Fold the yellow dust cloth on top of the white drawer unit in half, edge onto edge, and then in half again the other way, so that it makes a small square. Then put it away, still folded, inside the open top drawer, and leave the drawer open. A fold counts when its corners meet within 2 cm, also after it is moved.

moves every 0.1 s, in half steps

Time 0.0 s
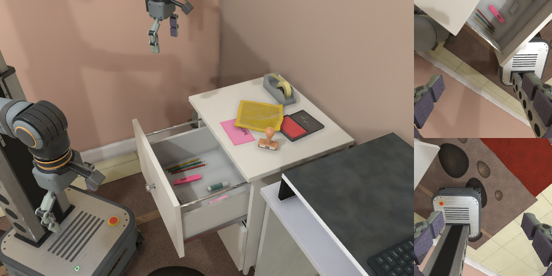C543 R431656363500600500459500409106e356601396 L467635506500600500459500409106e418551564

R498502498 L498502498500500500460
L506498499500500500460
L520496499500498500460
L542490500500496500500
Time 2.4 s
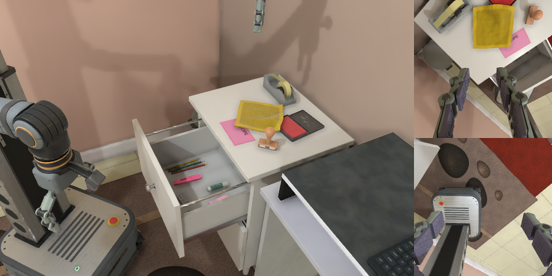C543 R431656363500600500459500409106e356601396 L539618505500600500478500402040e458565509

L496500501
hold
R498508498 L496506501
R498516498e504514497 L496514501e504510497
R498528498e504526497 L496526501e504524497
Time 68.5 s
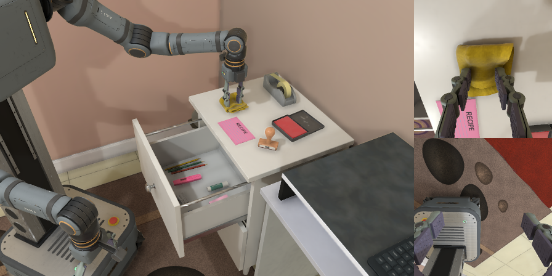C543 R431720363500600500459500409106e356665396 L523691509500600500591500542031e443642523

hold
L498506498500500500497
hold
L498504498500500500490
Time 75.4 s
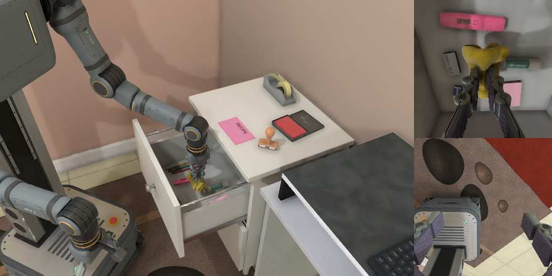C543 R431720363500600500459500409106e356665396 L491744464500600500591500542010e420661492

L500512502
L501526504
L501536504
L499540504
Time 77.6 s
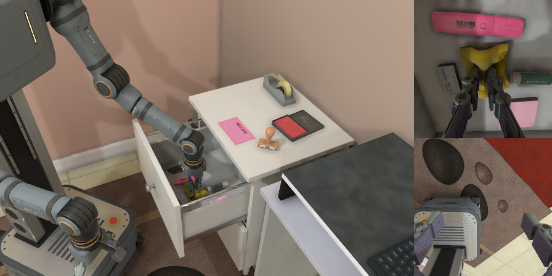C543 R431720363500600500459500409106e356665396 L488758463501600500591499542010e424659488

L500502500
hold
hold
hold
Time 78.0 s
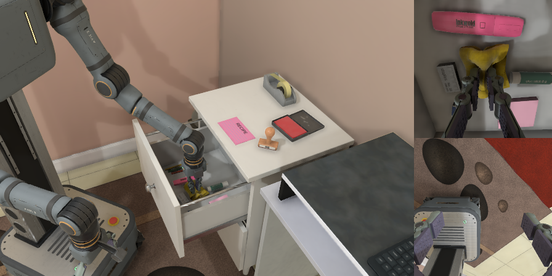C543 R431720363500600500459500409106e356665396 L488758463501600500591499542010e424659488

hold
hold
L498502500500500500512
L498500500500500500526
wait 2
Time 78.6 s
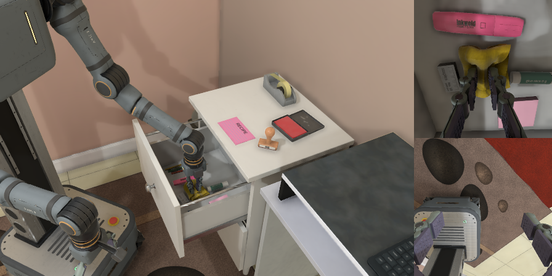C543 R431720363500600500459500409106e356665396 L488758463501600500591499542020e423659489

hold
hold
hold
L500502500500500500508
hold
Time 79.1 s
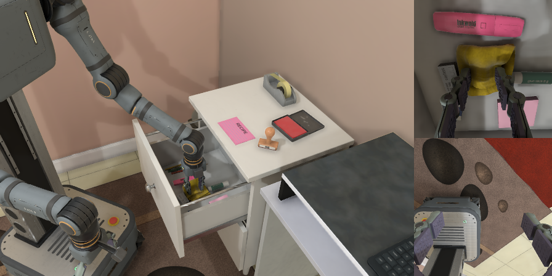C543 R431720363500600500459500409106e356665396 L488758463501600500591499542036e423659489

hold
hold
hold
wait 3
L500500502
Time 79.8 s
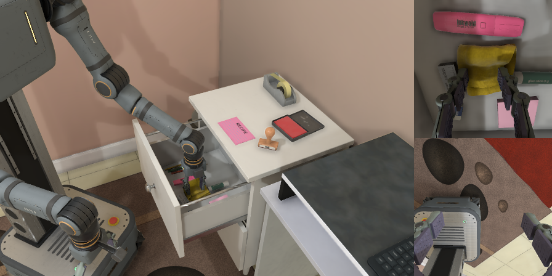C543 R431720363500600500459500409106e356665396 L488758463500600500591500542044e423659489

L498494502
L498488502
L498476500
L500464500
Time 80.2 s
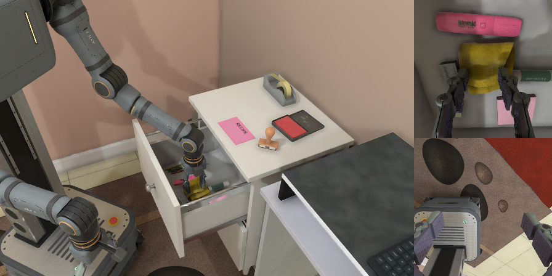C543 R431720363500600500459500409106e356665396 L488756463501600500591499542044e422660489

L500458500
L500456500
L498470500
hold
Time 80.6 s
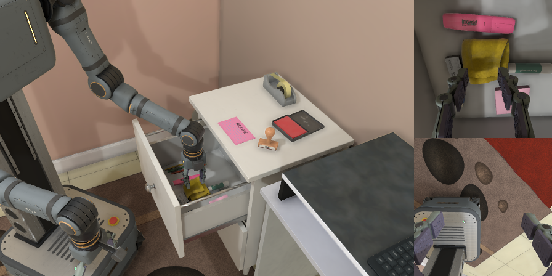C543 R431720363500600500459500409106e356665396 L488748463501600500591499542044e418661491

L498496500
hold
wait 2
L496508503500500500460
L492514503500500500460
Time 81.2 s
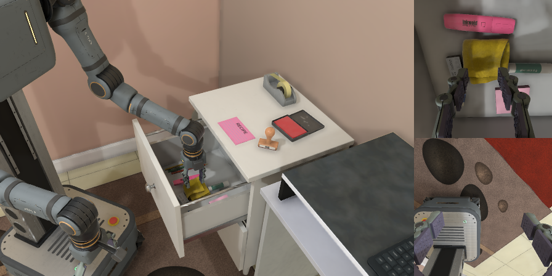C543 R431720363500600500459500409106e356665396 L488749463500600500591500542043e418662492

L489520506500500500460
L489520506500500500460
hold
L494510503
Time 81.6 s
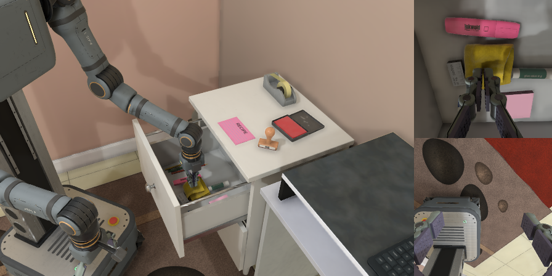C543 R431720363500600500459500409106e356665396 L487751464500600500591500542000e418662492

L498514500
L498520500
L500526500
L500528500
